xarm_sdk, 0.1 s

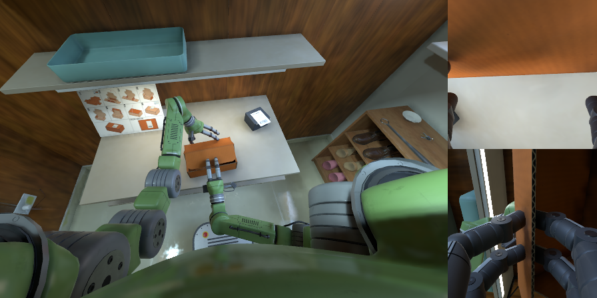R 405 0 175, 98 1 19, 19 1 -98, 0, tips 18 -2 144, 18 10 146, -18 9 145, -18 -3 144. L 578 25 108, -2 -37 -93, 17 91 -37, 126, tips 17 78 145, 18 -74 147, -18 -74 147, -18 74 147. Base. Camera 99 -11 779, 51 -7 -86, -14 -99 0
right.set_servo_cartesian([404.6, -0.4, 174.5, -79.2, 0.5, -89.1])
right.set_gripper_position(0)
right.move_thumb(18.2, -2.4, 144.1)
right.move_index(18.4, 9.8, 146.0)
right.move_middle(-18.4, 9.5, 144.9)
right.move_ring(-18.4, -2.8, 143.6)
left.set_servo_cartesian([578.3, 24.7, 108.0, -158.4, 2.5, 170.2])
left.set_gripper_position(850)
left.move_thumb(16.7, 77.8, 144.7)
left.move_index(18.4, -74.1, 147.0)
left.move_middle(-18.4, -74.1, 147.0)
left.move_ring(-18.4, 74.0, 146.7)
base.move(0.0, 0.0, 0.0)

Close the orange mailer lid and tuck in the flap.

right.set_servo_cartesian([410.7, -0.4, 164.2, -78.2, 0.0, -89.7])
right.move_thumb(18.2, 17.6, 132.1)
right.move_index(18.4, -26.2, 122.0)
right.move_middle(-18.4, -23.0, 124.5)
right.move_ring(-18.4, 27.2, 124.6)
left.set_servo_cartesian([575.6, 23.0, 108.3, -157.8, 2.3, 169.6])
left.set_gripper_position(818)
left.move_thumb(20.4, 71.2, 147.6)
left.move_middle(-18.4, -73.4, 147.1)
base.move(-0.1, 0.0, 0.0)
